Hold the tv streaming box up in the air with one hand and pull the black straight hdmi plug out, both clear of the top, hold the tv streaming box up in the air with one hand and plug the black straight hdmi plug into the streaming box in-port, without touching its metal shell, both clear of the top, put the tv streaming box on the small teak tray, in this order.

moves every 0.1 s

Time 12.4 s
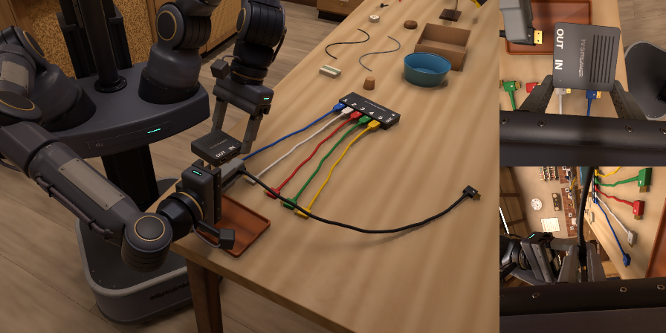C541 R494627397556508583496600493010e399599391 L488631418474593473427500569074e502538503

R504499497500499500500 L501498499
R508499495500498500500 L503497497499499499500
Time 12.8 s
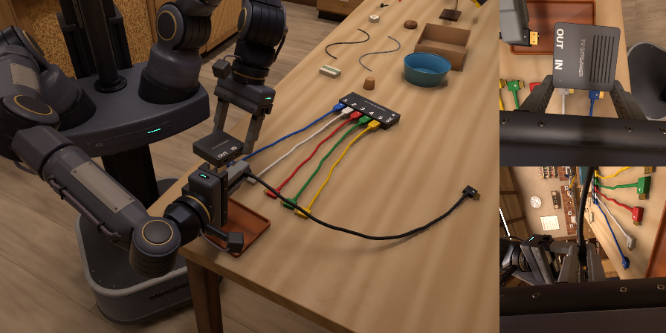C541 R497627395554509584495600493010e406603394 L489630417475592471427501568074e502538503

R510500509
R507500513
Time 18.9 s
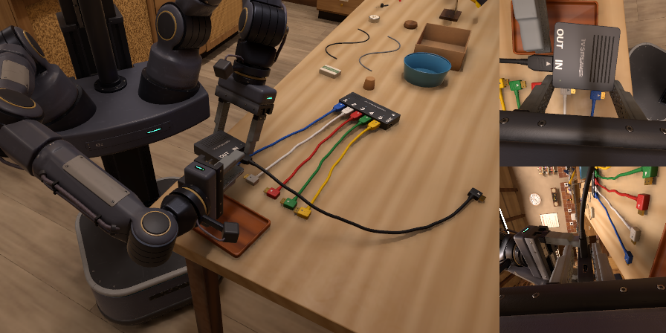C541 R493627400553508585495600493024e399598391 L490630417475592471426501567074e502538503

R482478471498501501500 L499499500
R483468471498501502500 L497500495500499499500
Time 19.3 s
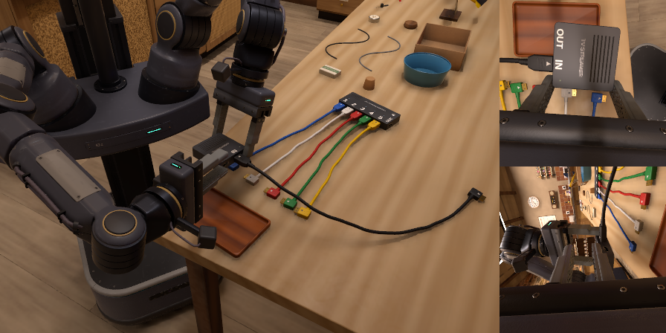C541 R487615388554512583493599490024e397594391 L489631414476593471425502567074e503539500

R491468485498501502500 L494507473503498498500
R494475490499501502500 L492513469503497498500
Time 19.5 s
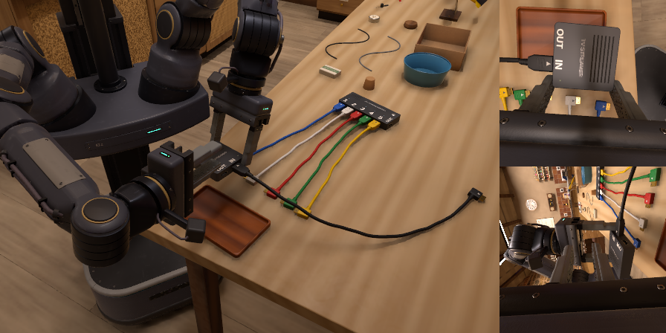C541 R485608384555515582491599488024e397591392 L488632408478594473424501565074e504541494

R496482494499501501500 L493518469503497498500
R497489498 L494520476502497498500
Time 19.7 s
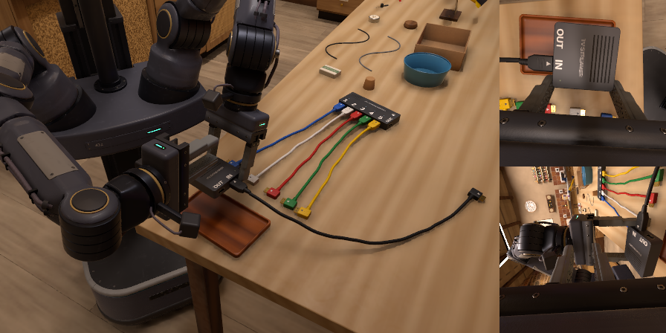C541 R484604382556516582490599487024e398590392 L487636402480595475423500564074e505544486

L496519486
L498516493
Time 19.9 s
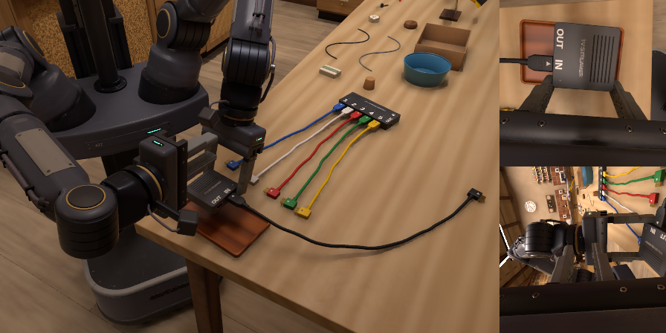C541 R484604382556516582490599487024e398590392 L486641398481595476422500563074e505546481

R499499501 L499511497
L499505500
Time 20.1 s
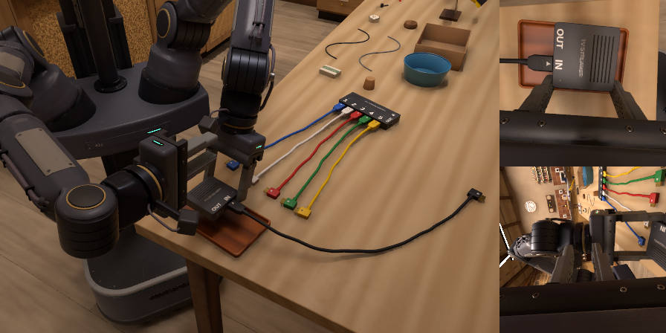C541 R484603382556516581490599487024e398590392 L486643397481595476422500563074e505548479

L499501501500500500500
hold
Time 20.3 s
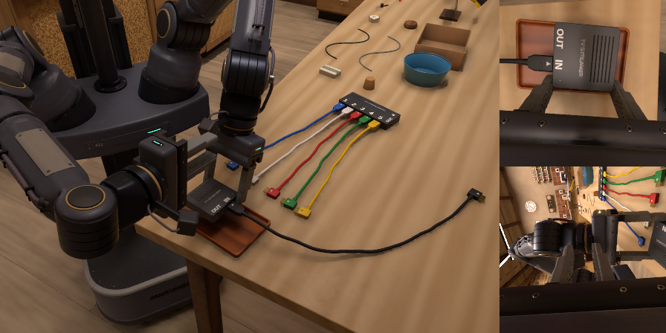C541 R484603382556516581490599487024e398590392 L486644397481595476422500563074e505548479

hold
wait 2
L500504500
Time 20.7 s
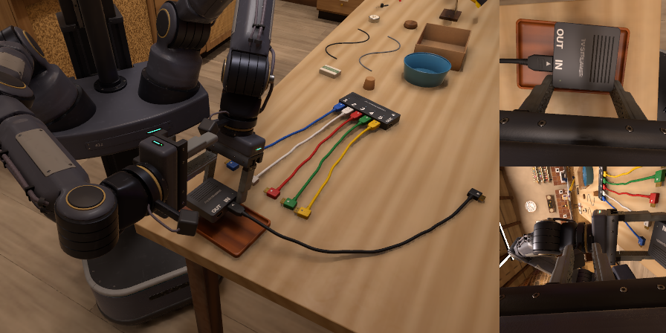C541 R484603382556516582490599487024e398590392 L486644397481595476422500563074e505548478

L500509500
L500513500
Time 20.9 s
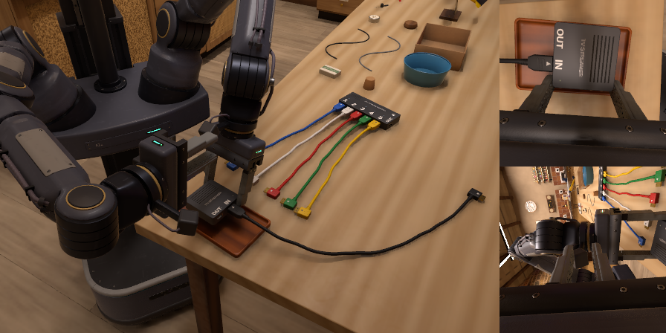C541 R484603382556516582490599487024e398590392 L486646397481595476422500563074e506549478

L500513501
L500511501
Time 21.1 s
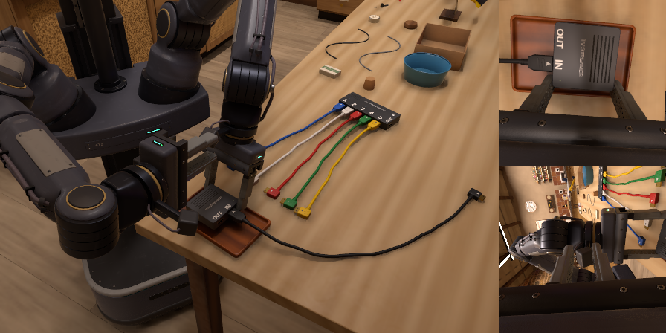C541 R484604382556516582490599487024e398590392 L486649397481595476422500563074e506550476

L500508501
L500505501
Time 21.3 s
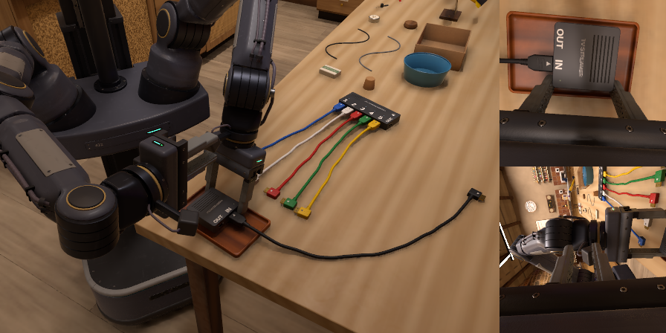C541 R484604382556516582490599487024e398590392 L486651397481595476422500563074e506551475

L499504500
hold
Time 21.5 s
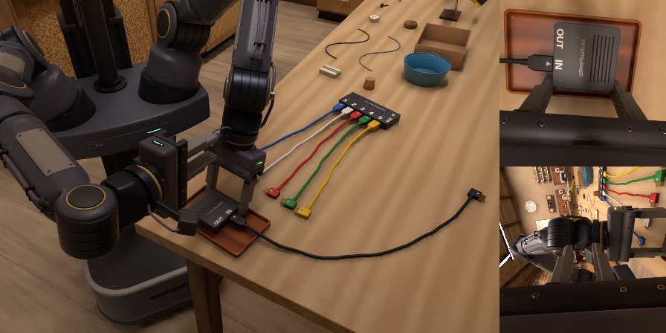C541 R484603382556516582490599487024e398590392 L486652397481595476422500563074e507551475

L499500500
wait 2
L500500501500500500513
hold
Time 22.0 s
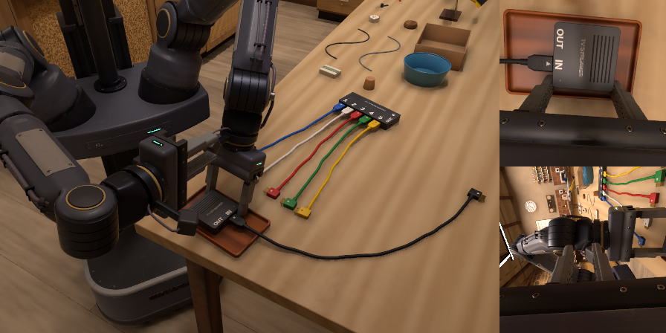C541 R484603382556516582490599487024e398590392 L486652397481595476422500563074e507551475

hold
hold
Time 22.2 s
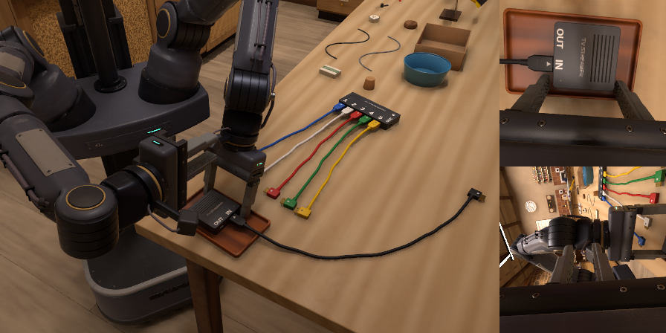C541 R484604382556516582490599487024e398590392 L486653397481595476422500563087e507551475

hold
hold
L499496501
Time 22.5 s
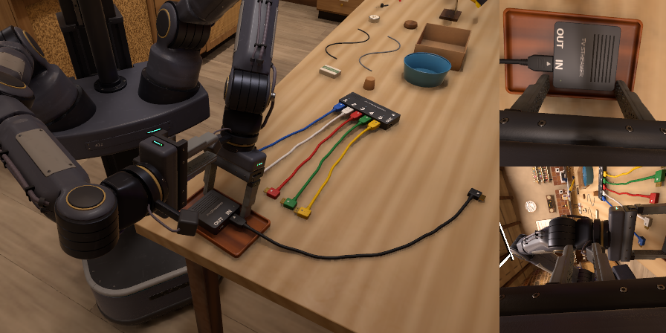C541 R484604382556516582490599487024e398590392 L486653397481595476422500563087e507551475

L499492501
L500487502
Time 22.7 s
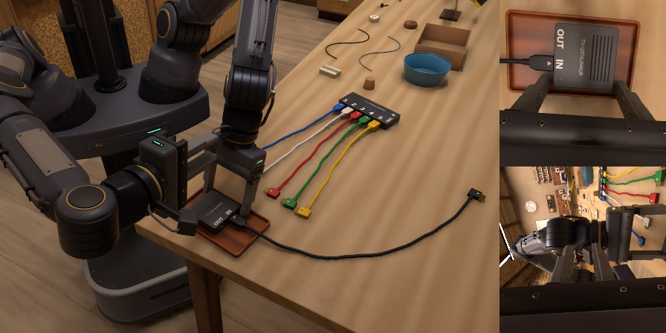C541 R484603382556516582490599487024e398590392 L486651397481595476422500563087e507551476

L501482503
L502474504
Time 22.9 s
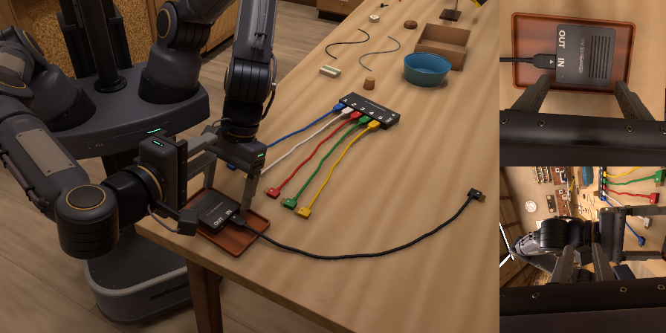C541 R484604382556516582490599487024e398590392 L486648398481595476422500563087e506549477

L503467505
L503462505
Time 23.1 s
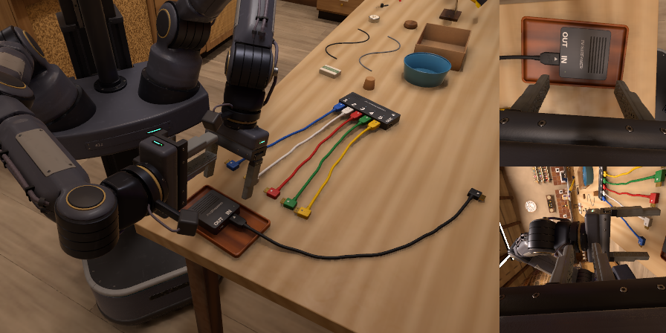C541 R484603382556516582490599487024e398590392 L487639399481595476422500563087e505546481

L503461505
L503464505
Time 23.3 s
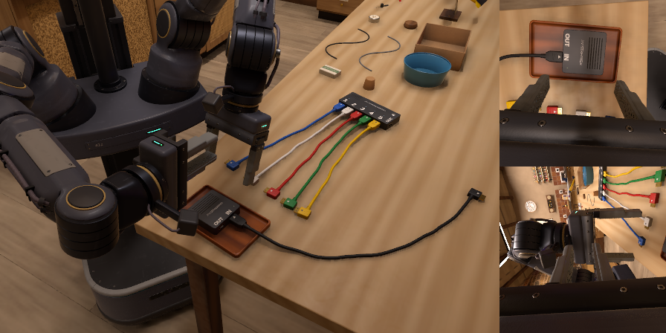C541 R484603382556516582490599487024e398590392 L488631400481595475422500563087e504544485

L502472504
L501483503
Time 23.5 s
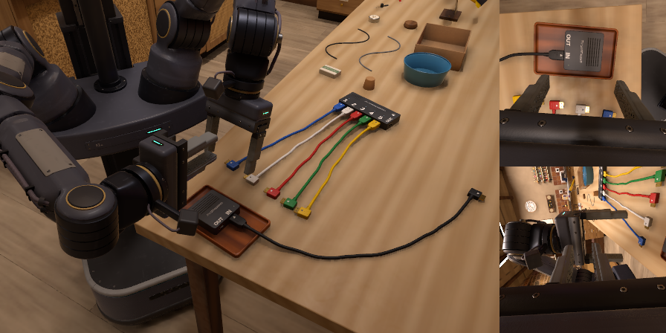C541 R484603382556516582490599487024e398590392 L489626400481595476422500563087e503542487

hold
L499498501
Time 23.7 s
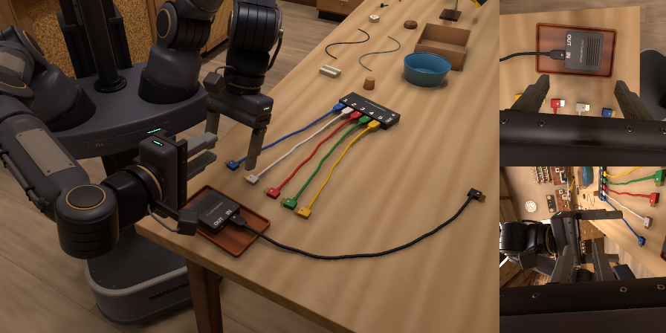C541 R484603382556516582490599487024e398590392 L489625400481595476422500563087e502541488

hold
hold
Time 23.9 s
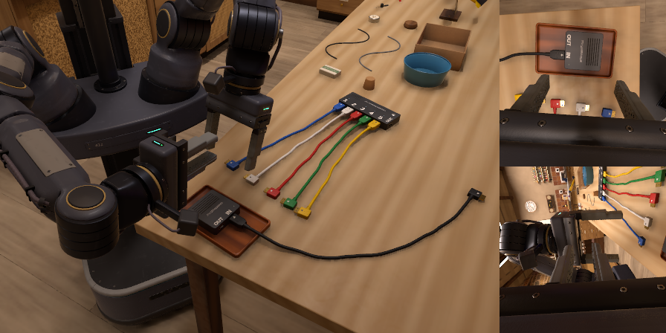C541 R484604382556516582490599487024e398590392 L489625400481595476422500563087e502541488

hold
hold
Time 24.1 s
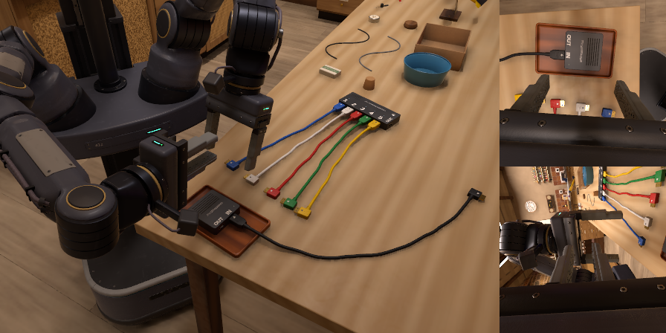C541 R484603382556516582490599487024e398590392 L489625400481595476422500563087e502541488

hold
hold
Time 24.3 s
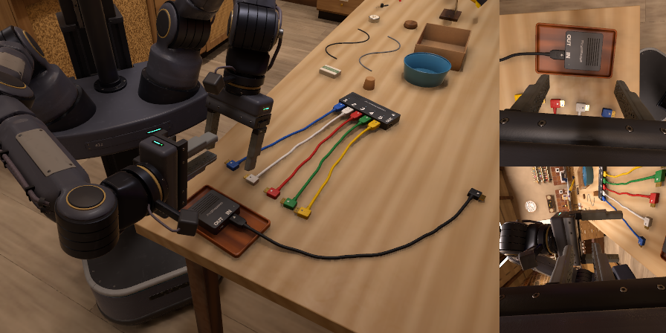C541 R484603382556516582490599487024e398590392 L489625400481595476422500563087e502541488

done
